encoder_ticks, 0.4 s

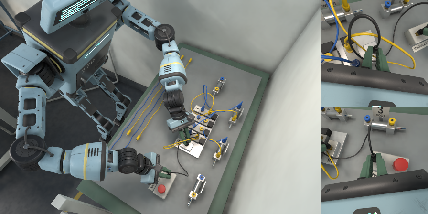R joints 118 52 -107 87 -102 32 19, 683 -289 80, 63 29 -72, 42 -91 1, 11. L joints 113 -2 -102 57 -111 41 38, 686 -117 73, 55 -39 -74, -57 -82 1, 11. Torso joints 405. Base. Camera 764 -468 939, -27 44 -86, 87 49 -1
3392,2634,831,3039,883,2409,2268,11,3336,2021,884,2699,779,2509,2486,11,405,0,0,2048

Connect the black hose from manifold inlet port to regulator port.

3396,2637,832,3046,882,2424,2272,0,3345,2027,884,2715,773,2515,2498,0,405,0,0,2048
